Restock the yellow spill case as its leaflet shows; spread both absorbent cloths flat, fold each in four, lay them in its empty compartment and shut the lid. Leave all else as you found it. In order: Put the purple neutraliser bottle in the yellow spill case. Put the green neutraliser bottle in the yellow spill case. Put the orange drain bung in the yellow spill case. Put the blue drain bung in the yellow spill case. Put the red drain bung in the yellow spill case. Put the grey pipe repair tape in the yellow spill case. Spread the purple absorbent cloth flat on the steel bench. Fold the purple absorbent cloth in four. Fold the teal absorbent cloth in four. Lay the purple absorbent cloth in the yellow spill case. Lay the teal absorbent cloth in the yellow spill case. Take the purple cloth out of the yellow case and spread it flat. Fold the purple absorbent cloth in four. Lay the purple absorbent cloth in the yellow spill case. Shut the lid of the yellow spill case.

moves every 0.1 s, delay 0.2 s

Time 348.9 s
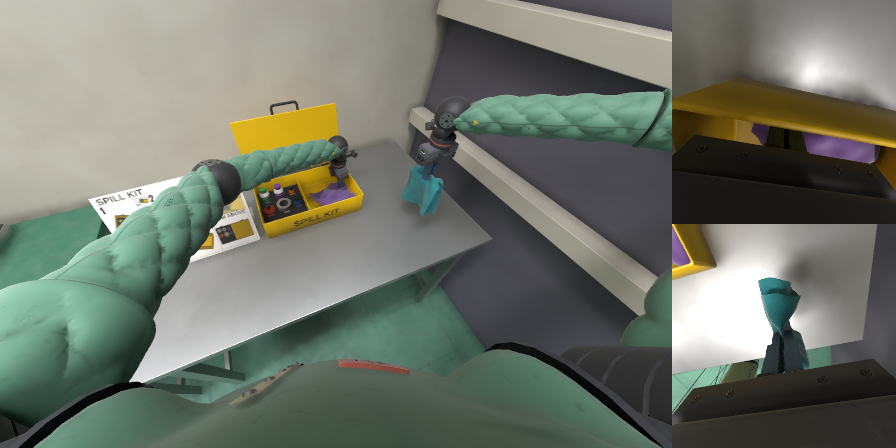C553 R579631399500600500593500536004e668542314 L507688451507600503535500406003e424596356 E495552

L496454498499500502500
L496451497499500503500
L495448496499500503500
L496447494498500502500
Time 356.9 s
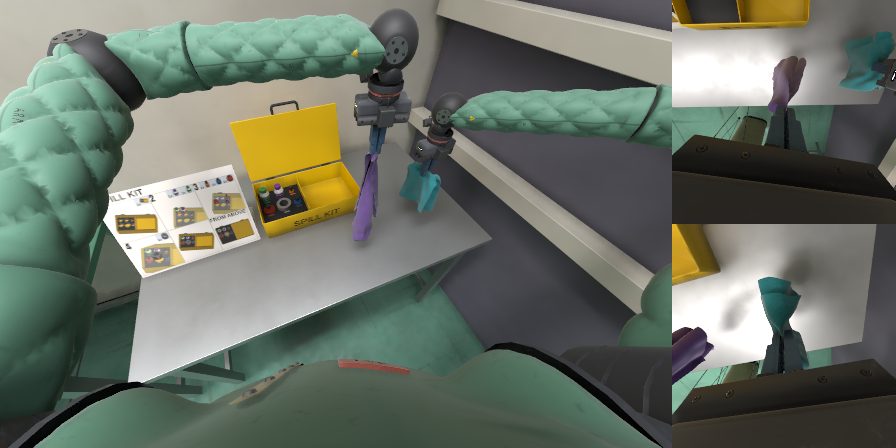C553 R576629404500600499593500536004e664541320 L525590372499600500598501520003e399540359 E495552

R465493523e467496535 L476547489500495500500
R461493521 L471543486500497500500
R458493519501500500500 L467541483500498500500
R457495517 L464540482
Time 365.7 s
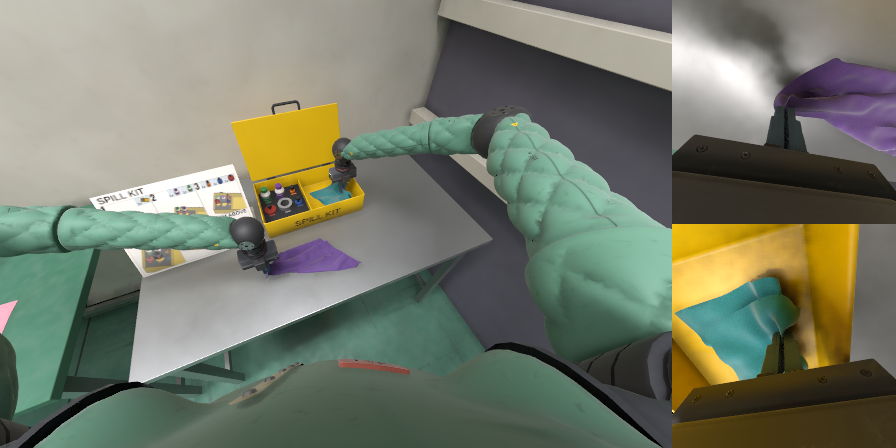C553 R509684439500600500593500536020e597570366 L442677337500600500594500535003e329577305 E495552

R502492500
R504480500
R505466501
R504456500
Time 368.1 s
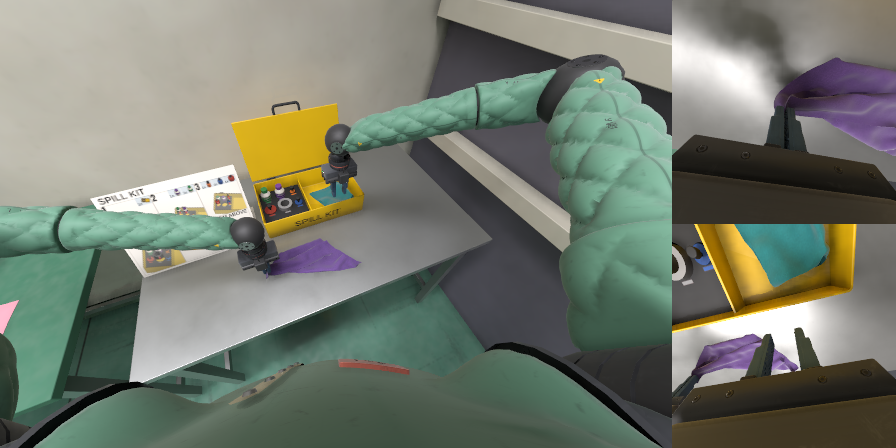C552 R504650391500600501593500536030e617547360 L441678337500600500594500535003e329577305 E495552

R494518450e494513503
R490523451e486515507
R487525455
R485528455
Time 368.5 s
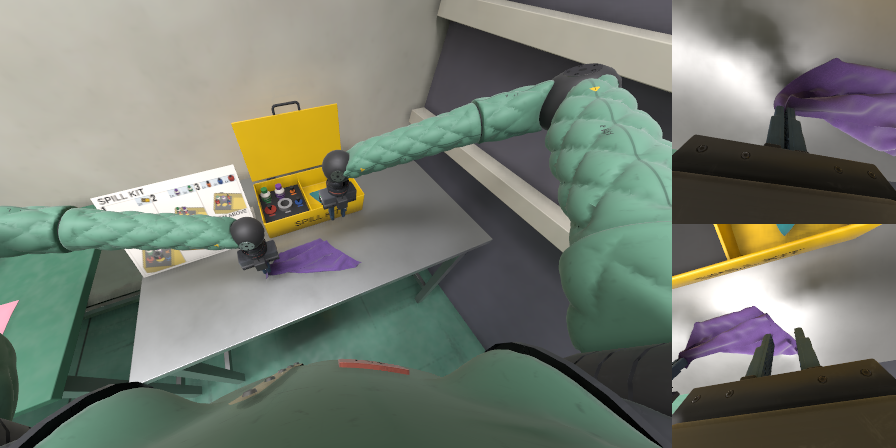C552 R500658370500600501593500536030e616550361 L441677337500600500594500535003e329577305 E495552

R485528458
R487524464
R491517472
R496509483
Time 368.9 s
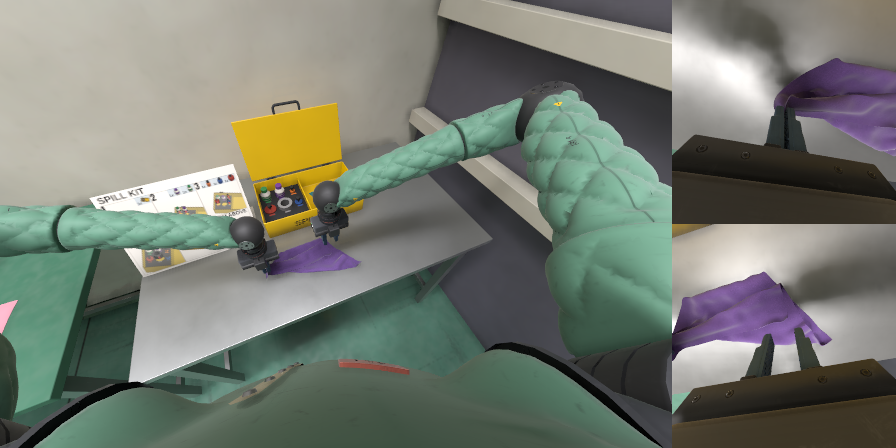C552 R494669354500600500593500536030e608560364 L442677337500600500594500535003e329577305 E495552

R499502494
hold
R501499499
R501501500
R498512506
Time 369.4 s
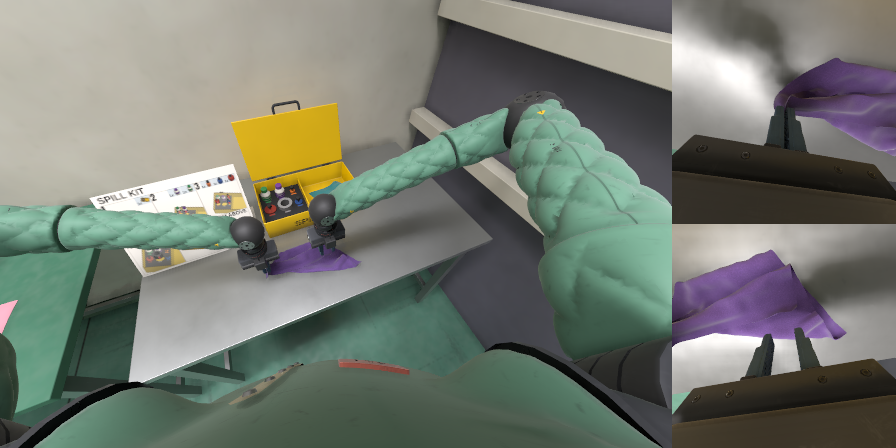C552 R493671352500600500593500536030e606563364 L442677338500600500594500535003e329577305 E495552

R495523512500499500500
R494529515500498500500
R495527515500498500500e487516502
R497522509e488512502
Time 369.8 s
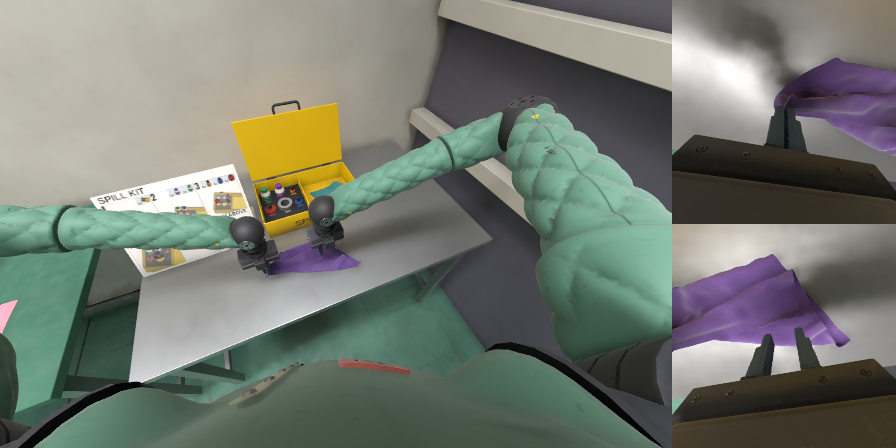C552 R491679356500600500593500538030e603568365 L442677338500600500594500535003e329577305 E495552

R499515503
R500512500
R501510499500500501496
R501506499
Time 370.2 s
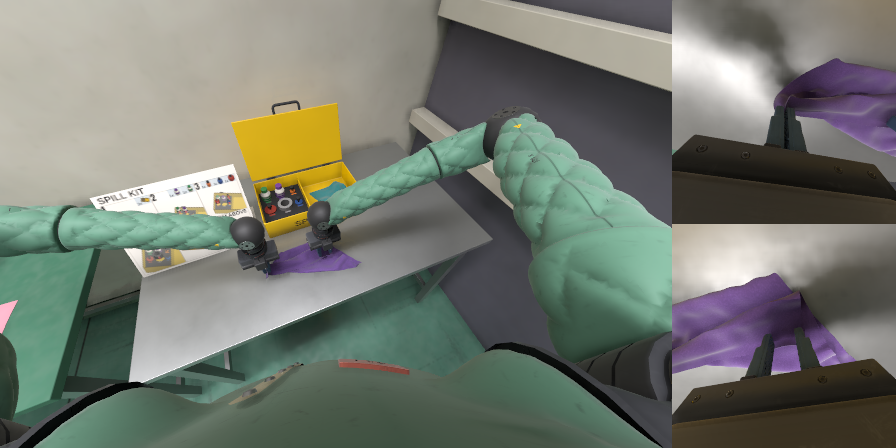C553 R490687359501600500592500538030e600572365 L442677337500600500594500535003e329577305 E495552

R501501499500501500490
R501502499500502500500
R501502499500502500490
R501501499
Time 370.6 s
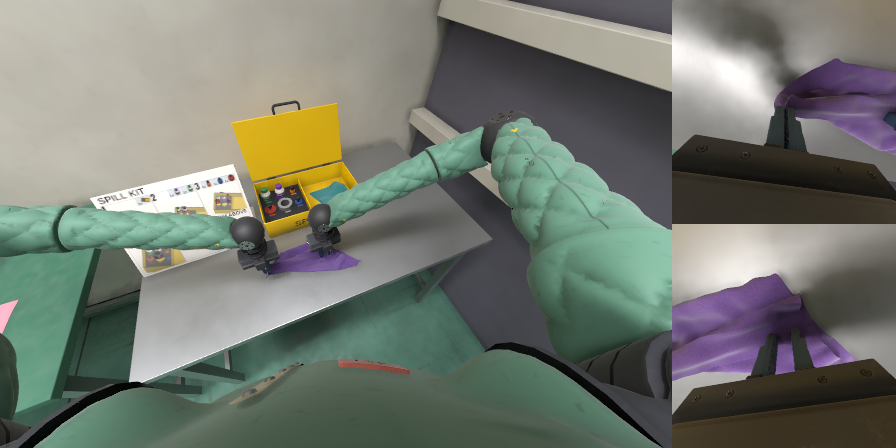C552 R490689359500600500593500537020e600573365 L442677338500600500594500535003e329577306 E495552

R501501499500501500494
R501501499500502500494
hold
hold
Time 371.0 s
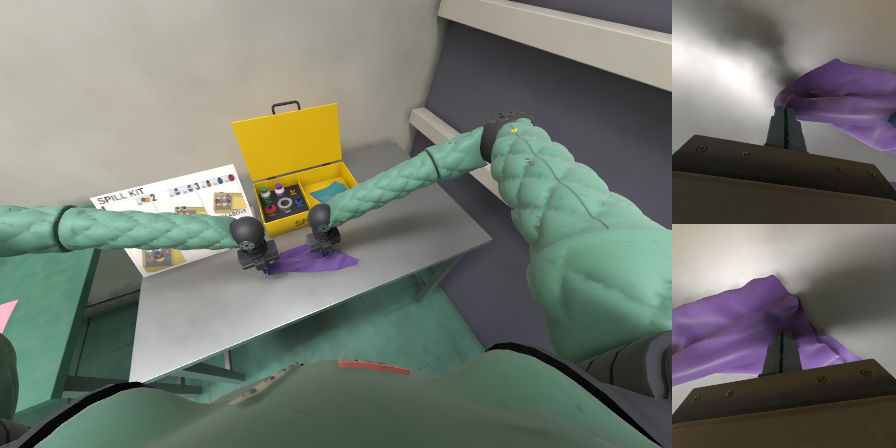C552 R490689359500600500593500535001e600573365 L442677338500600500594500535003e329577306 E495552

R501500499
hold
hold
hold
hold
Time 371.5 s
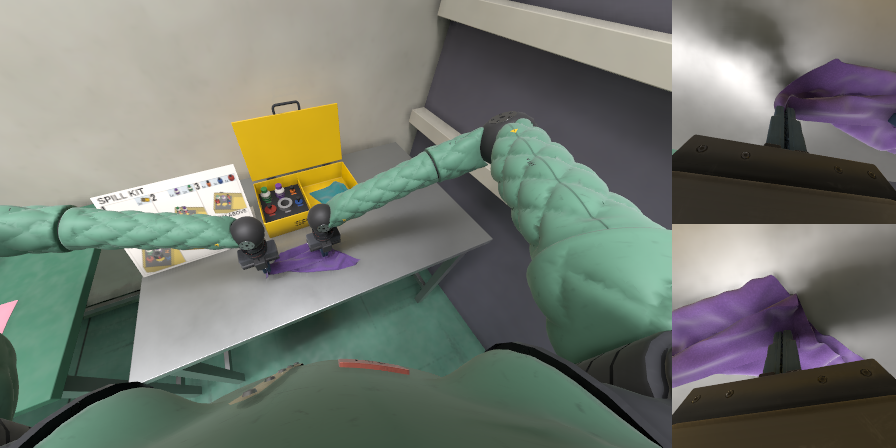C552 R490689359500600500594500535001e600573365 L442677338500600500594500535003e329577306 E495552

R501501499500500500510
R501501499500499500519
hold
R501501499500499500522
R501501499500498500500
R501501499500498500505
hold
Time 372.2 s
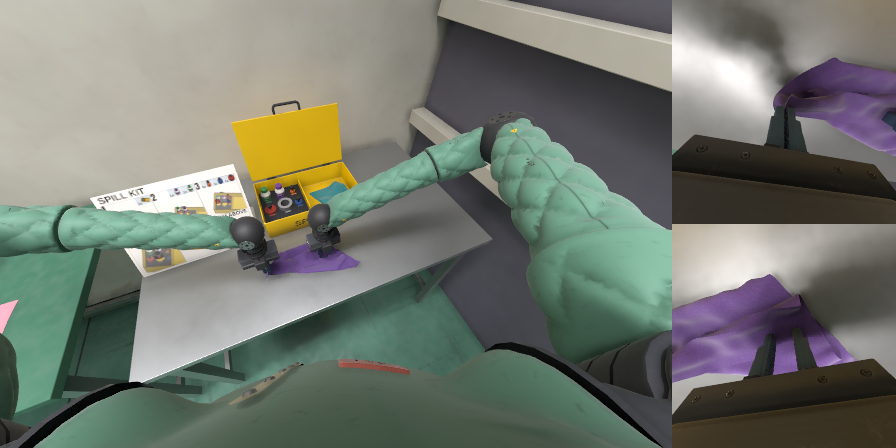C552 R490689359500600500593500537025e600573365 L442677338500600500594500535003e329577306 E495552

R502501499500499500509
R502498499
R501496499
R501500499
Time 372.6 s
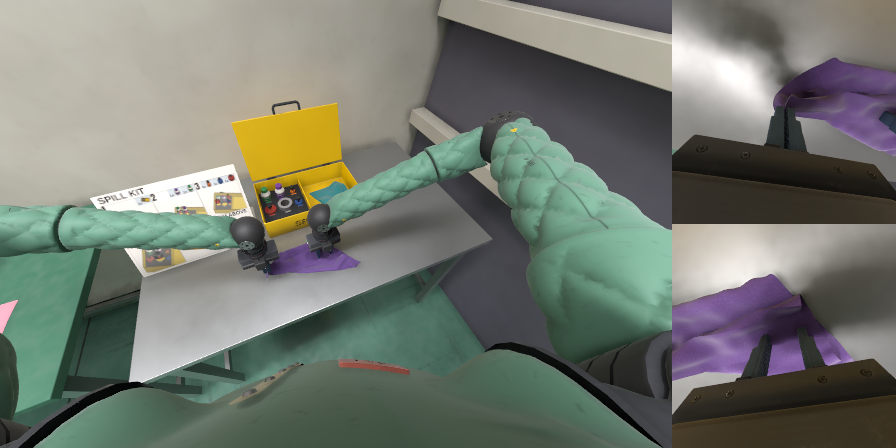C552 R490689359500600500592500538038e600573365 L442677338500600500594500535003e329577306 E495552

R501504499500500500494
hold
R501503499500501500490
R501503499500502500490
